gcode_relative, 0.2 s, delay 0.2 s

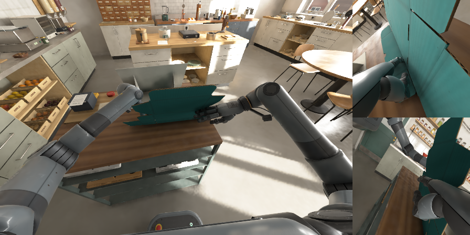R 460 -217 994, 0 31 -95, 4 95 31, 50, tips 28 82 93, 33 143 96, 6 153 102, -22 143 99. L 618 143 876, -5 30 -95, -17 94 30, 55, tips 28 -82 92, 34 -146 92, 6 -161 90, -23 -150 89. Base. Camera 126 -7 1413, 69 -6 -72, -9 -100 0

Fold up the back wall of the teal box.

T1 G91 G1 X-15.3 Y0.0 Z-8.4
T1 M100 (ring) -0.7 3.5 -4.8
T2 G91 G1 X0.0 Y0.0 Z0.0 A0.0 B0.0 C0.0 S38.7
T2 M100 (thumb) -0.1 0.1 -1.2
T2 M100 (index) -0.2 0.2 0.5
